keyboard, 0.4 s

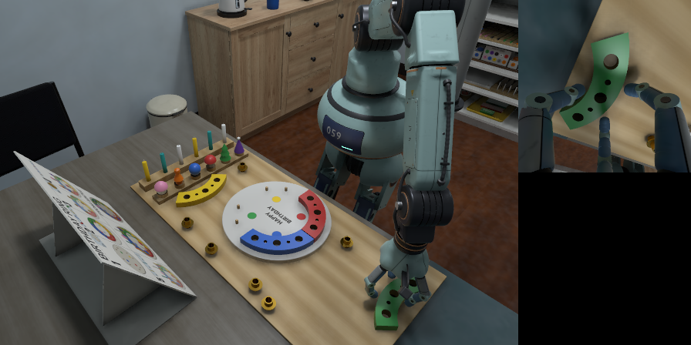R 287 708 472, 0 100 0, -69 0 73, 65, tips 0 -41 146, 35 20 147, -35 20 147. Base. Camera 744, 0 63 78, 100 0 0

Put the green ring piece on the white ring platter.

> f9 x15 thumb 0 4 0 index -4 -3 0 middle 4 -3 0
